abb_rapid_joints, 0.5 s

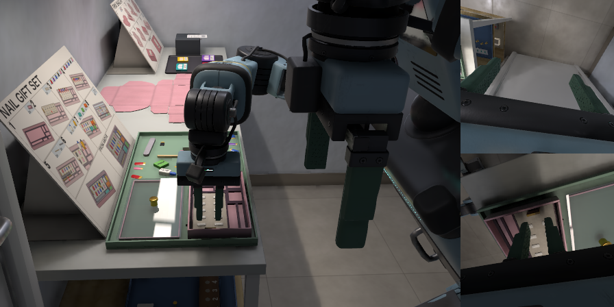R joints 136 31 -90 107 -81 92 -13, 493 -108 48, 1 1 -100, 100 -3 1, 24. L joints 27 141 47 99 146 -102 42, 387 261 332, 0 0 -100, 0 100 0, 110. Torso joints 249. Base. Camera 494 582 536, -5 -88 -46, -100 5 2
T_ROB_R: MoveAbsJ [136.4,31.3,-89.9,106.6,-80.7,92.2,-12.8], vmax, fine, tool0;
T_ROB_R: g_MoveTo 23.9;
T_ROB_L: MoveAbsJ [26.9,140.8,46.6,98.9,145.7,-102.4,42.0], vmax, fine, tool0;
T_ROB_L: g_MoveTo 110.0;
Set_torso [249.4];
Set_base [0.0,0.0,0.0];

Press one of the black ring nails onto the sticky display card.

T_ROB_R: MoveAbsJ [137.8,46.5,-89.9,102.0,-80.6,95.7,-2.3], vmax, fine, tool0;
T_ROB_R: g_MoveTo 29.9;
T_ROB_L: MoveAbsJ [26.9,140.8,46.6,98.8,145.7,-102.5,41.9], vmax, fine, tool0;
Set_base [0.1,0.0,0.0];
